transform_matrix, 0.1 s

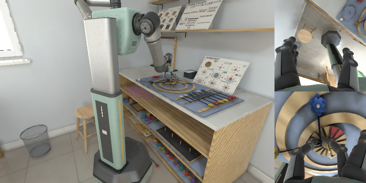R 584 -190 846, -4 -6 -100, 39 -92 5, 12, tips 0 -16 145, 23 102 129, 0 14 147, -23 101 131. L 410 331 1264, 0 0 -100, 0 -100 0, 126, tips 0 76 145, 23 -74 147, 0 -74 147, -23 -74 147. Base. Camera -782 -695 1308, 77 50 -38, 54 -84 -2
right matrix: 0.922 0.386 -0.036 0.584 0.383 -0.922 -0.064 -0.190 -0.058 0.045 -0.997 0.846; gripper: 0.012; thumb: 0.000 -0.016 0.145; index: 0.023 0.102 0.129; middle: 0.000 0.014 0.147; ring: -0.023 0.101 0.131
left matrix: 1.000 0.001 -0.002 0.410 0.001 -1.000 0.000 0.331 -0.002 0.000 -1.000 1.264; gripper: 0.126; thumb: 0.000 0.076 0.145; index: 0.023 -0.074 0.147; middle: 0.000 -0.074 0.147; ring: -0.023 -0.074 0.147
base: 0.000 0.000 0.000

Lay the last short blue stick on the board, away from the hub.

right matrix: 0.922 0.385 -0.035 0.584 0.383 -0.922 -0.064 -0.190 -0.057 0.046 -0.997 0.844; thumb: 0.000 -0.015 0.145; index: 0.023 0.103 0.129; ring: -0.023 0.103 0.129
left matrix: 1.000 0.001 -0.003 0.410 0.001 -1.000 0.001 0.331 -0.003 -0.001 -1.000 1.265
